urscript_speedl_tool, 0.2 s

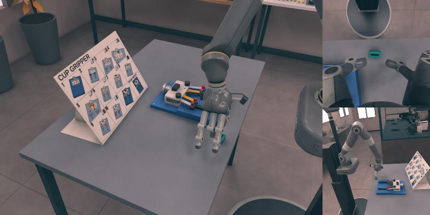R 219 694 758, 16 98 -14, -51 -4 -86, 48, tips 0 -37 158, 30 122 159, 0 35 160, -30 124 157. Base. Camera 750, 0 61 79, 100 0 0

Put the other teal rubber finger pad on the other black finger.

speedl(in_tool([0.000, 0.000, 0.000, 0.00, 0.00, 0.00]), a=5)
rq_move(174)
set_thumb([0.000, 0.000, 0.000])
set_index([0.000, 0.000, 0.000])
set_middle([0.000, 0.000, 0.000])
set_ring([0.000, 0.000, 0.000])
set_base([-0.059, 0.000, 0.00])
